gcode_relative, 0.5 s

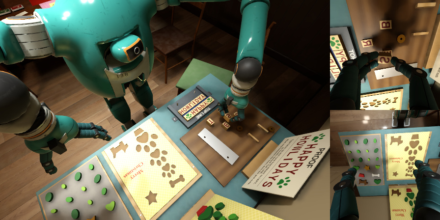R 372 -289 266, 0 0 -100, 0 100 0, 126, tips 0 -75 146, 12 74 147, -12 74 147. L 521 214 91, 11 -1 -99, 99 -12 11, 26, tips 0 21 146, 12 -22 147, -12 -22 147. Base. Camera 617 -188 664, -43 32 -85, 63 78 -3

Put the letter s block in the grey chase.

T2 G91 G1 X-132.1 Y39.8 Z-5.2 A-0.9 B-6.9 C5.8 S11.0
